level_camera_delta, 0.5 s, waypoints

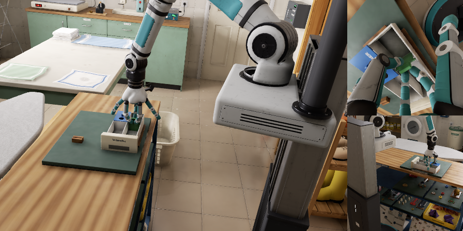R -112 621 1168, 1 100 -1, -7 -1 -100, 19, tips 0 -18 146, 100 -33 140, 11 14 146, -10 14 146, -99 -32 140. Camera 1582, 4 45 89, 100 -9 0

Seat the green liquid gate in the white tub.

R501457500500500500523t500488501i512496490m508510500r492511500l487495490
